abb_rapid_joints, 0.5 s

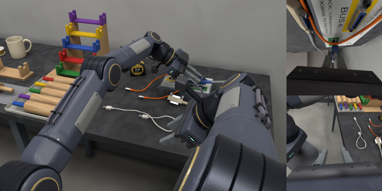R joints -39 46 -2 73 29 68 74, 398 201 176, -32 58 -75, 76 63 17, 42. L joints 34 60 -8 24 46 73 80, 697 495 93, 65 -49 -58, 69 69 20, 17. Torso joints 410. Camera 133 -220 631, 35 75 -57, 90 -44 -2
T_ROB_R: MoveAbsJ [-39.1,46.4,-2.2,73.4,29.2,67.8,74.3], vmax, fine, tool0;
T_ROB_R: g_MoveTo 42.0;
T_ROB_L: MoveAbsJ [34.1,60.4,-8.5,24.2,46.5,73.1,79.5], vmax, fine, tool0;
T_ROB_L: g_MoveTo 17.2;
Set_torso [410.4];

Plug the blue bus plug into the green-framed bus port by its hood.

T_ROB_L: MoveAbsJ [32.6,65.1,-12.7,12.1,42.2,79.5,91.5], vmax, fine, tool0;
T_ROB_L: g_MoveTo 0.3;
